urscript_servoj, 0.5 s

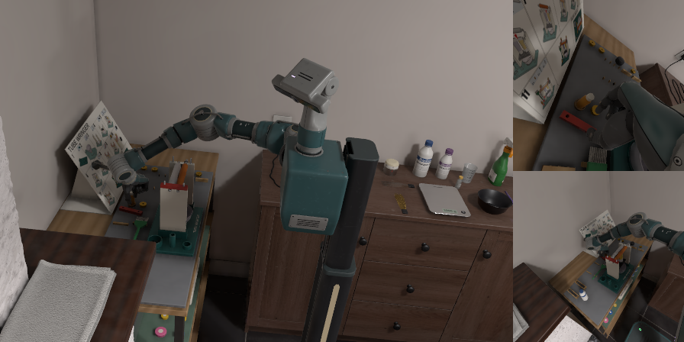R joints 85 28 -116 58 75 -90 138, 626 -298 80, 0 -1 -100, -22 -98 1, 16, tips 15 25 124, 16 69 125, 6 43 74, -10 40 66, -21 39 60. Torso joints 714. Base. Camera 209 1233 1194, -1 -85 -52, -99 -5 10
servoj([1.4781, 0.4828, -2.0320, 1.0047, 1.3011, -1.5653, 2.4036])
rq_move(212)
set_thumb([0.015, 0.025, 0.124])
set_index([0.016, 0.069, 0.125])
set_middle([0.006, 0.043, 0.074])
set_ring([-0.010, 0.040, 0.066])
set_little([-0.021, 0.039, 0.060])
set_torso([0.714])
set_base([0.000, 0.000, 0.0000])

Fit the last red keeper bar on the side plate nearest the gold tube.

servoj([1.3818, 0.4355, -2.0227, 0.8972, 1.2712, -1.4970, 2.3930])
rq_move(214)
set_thumb([0.015, 0.024, 0.124])
set_index([0.015, 0.069, 0.125])
set_middle([0.006, 0.043, 0.075])
set_base([0.000, 0.000, 0.0003])
